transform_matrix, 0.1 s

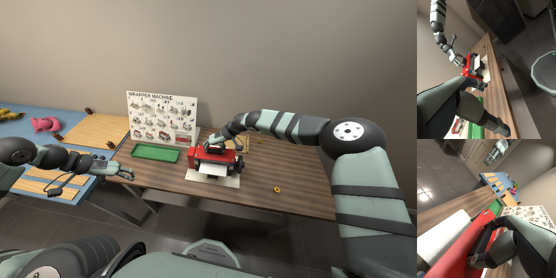R 515 55 161, -2 -3 -100, -2 100 -3, 64, tips 13 2 104, 20 79 105, 5 79 105, -9 36 47. L 295 392 187, 0 1 -100, -43 91 1, 81, tips 13 9 104, 20 -88 105, 5 -88 105, -8 -34 55. Base. Camera 131 17 686, 65 12 -75, 18 -98 0
right matrix: -0.999 -0.025 -0.020 0.515 -0.024 0.999 -0.027 0.055 0.021 -0.027 -0.999 0.161; gripper: 0.064; thumb: 0.013 0.002 0.104; index: 0.020 0.079 0.105; middle: 0.005 0.079 0.105; ring: -0.009 0.036 0.047
left matrix: -0.905 -0.425 0.001 0.295 -0.425 0.905 0.008 0.392 -0.005 0.006 -1.000 0.187; gripper: 0.081; thumb: 0.013 0.009 0.104; index: 0.020 -0.088 0.105; middle: 0.005 -0.088 0.105; ring: -0.008 -0.034 0.055
base: 0.000 0.000 0.000

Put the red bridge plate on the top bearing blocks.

right matrix: -0.999 -0.030 -0.021 0.516 -0.029 0.999 -0.027 0.055 0.021 -0.027 -0.999 0.161; gripper: 0.049; thumb: 0.015 0.040 0.098; index: 0.019 0.058 0.105; middle: 0.004 0.062 0.103
left matrix: -0.905 -0.425 0.001 0.295 -0.425 0.905 0.009 0.392 -0.005 0.007 -1.000 0.187; ring: -0.008 -0.034 0.054
